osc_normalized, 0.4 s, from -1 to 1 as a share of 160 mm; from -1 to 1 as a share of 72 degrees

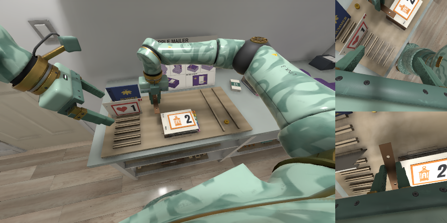R 514 -104 131, 0 3 -100, -17 -98 -3, 21. L 416 68 266, 8 -46 -88, -99 -17 0, 110. Base. Head -21 51. Camera 154 -27 505, 58 -22 -78, -36 -93 0

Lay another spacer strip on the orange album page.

[-0.390, -0.074, -0.058, -0.005, -0.006, -0.007, 1.00, 0.000, 0.000, 0.000, 0.000, 0.000, 0.000, -1.00, 0.000, 0.000, 0.000, 0.000, 0.000]
